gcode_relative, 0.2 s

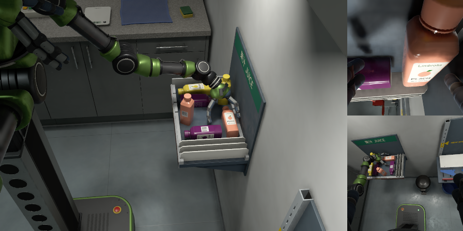R 219 -250 1704, 63 20 -75, 11 -98 -17, 126, tips 0 -75 146, 12 74 147, -12 74 147. L 711 154 977, 11 -65 -76, 99 1 14, 111, tips 0 64 146, 12 -63 147, -12 -64 147. Base. Camera 400 -858 2090, 6 68 -73, 100 -9 0

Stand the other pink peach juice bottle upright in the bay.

T2 G91 G1 X-0.6 Y-0.1 Z-11.0 A0.0 B0.0 C0.0 S111.6
